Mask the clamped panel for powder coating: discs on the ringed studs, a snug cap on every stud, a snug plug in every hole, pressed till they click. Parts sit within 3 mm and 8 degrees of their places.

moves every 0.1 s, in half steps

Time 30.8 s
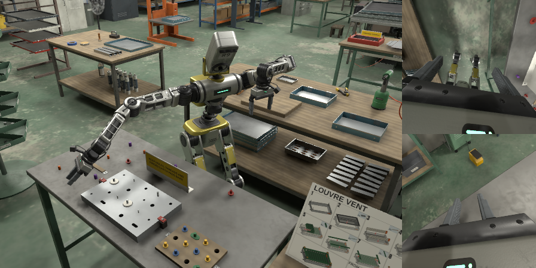C530 R345741568432567470460500592037e412683647 L577688638500600500413500450110e620644694

B499500437
B500500446
R501500498 B500500459
R503500497 B500500475
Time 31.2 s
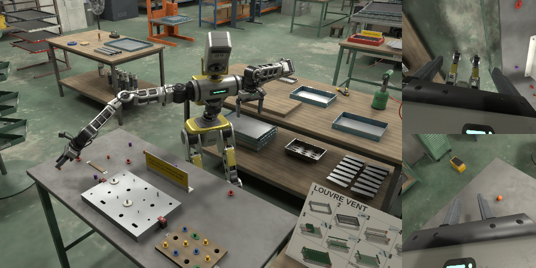C530 R322741599428567482475500597037e401683666 L562688629500600500406500465110e615644678

R503500497 B500500490
R504500495 L503500500
L503500500
hold
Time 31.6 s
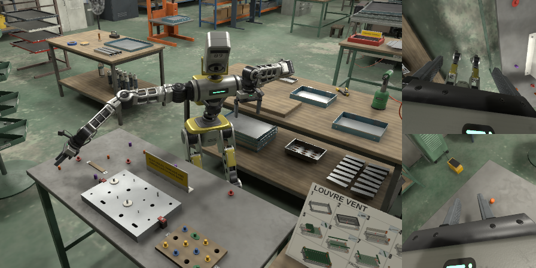C530 R320741602428567483477500597037e400684667 L561688629500600500406500467110e614644677

hold
hold
hold
R493504515500488500500
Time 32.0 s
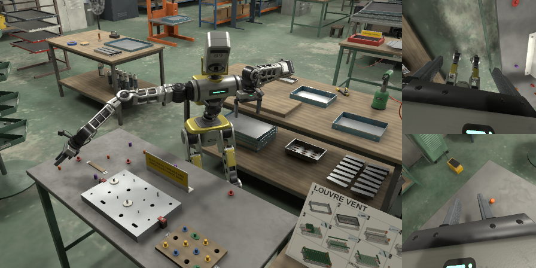C530 R320742602428567482476500597037e400684667 L561688629500600500406500467110e614644677

R485510532500478500500
R481516544500472500500
R482520542500470500500
R483526538500470500500
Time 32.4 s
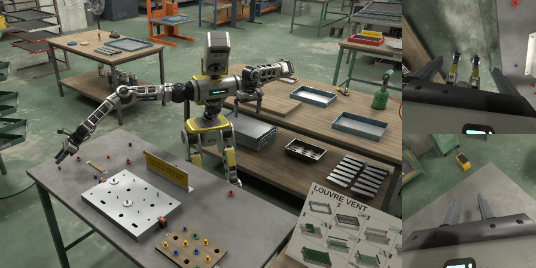C530 R316745611433567468456500590037e398681677 L561688629500600500406500467110e614644677

R486530535500470497500
R489534525498470499500
R493538515500474500500
R496544507502482501500
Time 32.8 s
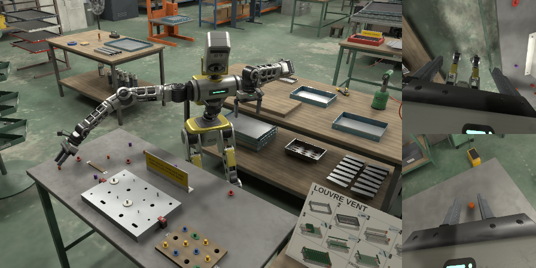C530 R314752616441567456441501580037e397685681 L561688629500600500406500467110e614644677

R499548502
R501534498
hold
hold
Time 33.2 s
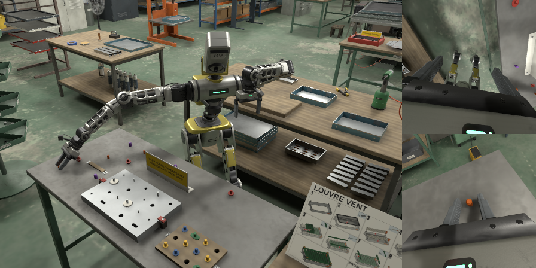C530 R314759616442567454438500578037e398690680 L561688629500600500406500467110e614644677

R500500500500500500463
hold
hold
hold
hold
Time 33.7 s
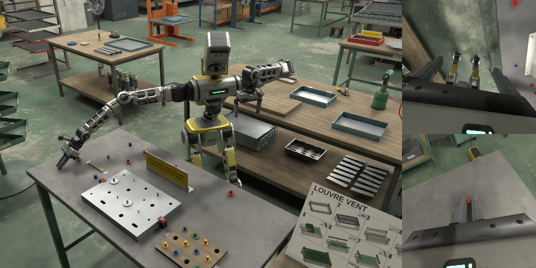C530 R314759616442567454438500578012e398690680 L561688629500600500406500467110e614644677

R500486500
R501464498
R515450492500496500500
R534444479500492500500
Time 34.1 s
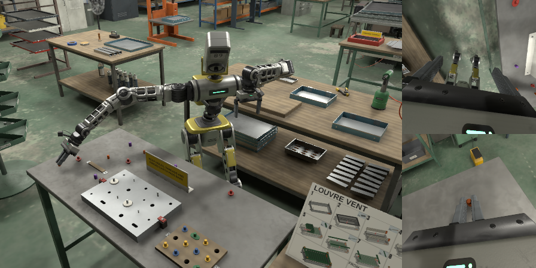C530 R316751615443567453436500577012e397685682 L561688629500600500406500467110e614644677

R554448462500488500500e499452526
R571458448500486500500
R582468442498486499500
R589476440498486499500
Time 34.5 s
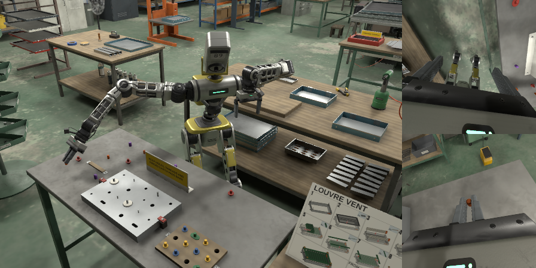C530 R332743604448567447429500570012e397675686 L561688629500600500406500467110e614644677

R589480440500486500500
R588484438500486500500
R586488440500486500500e498512496
R589490440498486499500e498516490
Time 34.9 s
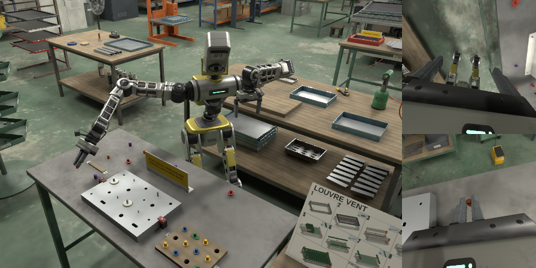C530 R349739592453567443423500564012e398674685 L561688629500600500406500467110e614644677

R589492440498486499500
R589492440500486500500
R589494440500486500500
R588494438500486500500
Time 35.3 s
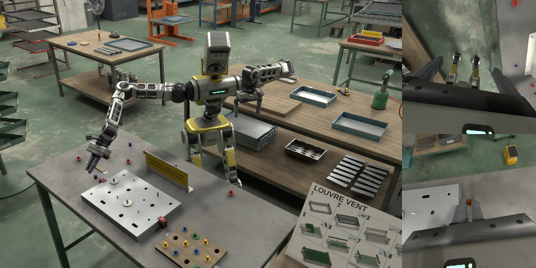C530 R368738579459567438417500555012e398676680 L561688629500600500406500467110e614644677

R588496438500484500500
R589496440500484500500
R589496440500486500500
R590498438500486500500
